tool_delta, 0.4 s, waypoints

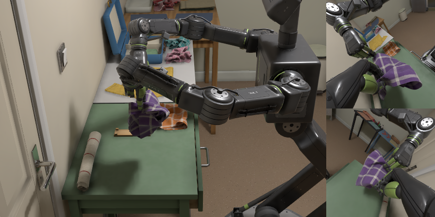R -99 749 1477, -1 100 0, -3 0 -100, 0, tips 16 55 122, 26 49 125, 5 40 122, -11 43 56, -22 42 51. L -103 757 1344, 0 100 0, -2 0 -100, 3, tips 14 -41 123, 24 -60 125, 6 -58 126, -10 -43 56, -22 -42 51. Base. Camera 1828, -2 50 87, 100 3 0

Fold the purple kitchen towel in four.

R502498496500498498501t502515493i494488495m500496498r500500500l500500500 L502498501503500499497t503480491i498511496m499513494r501501501l500500500 B500501500
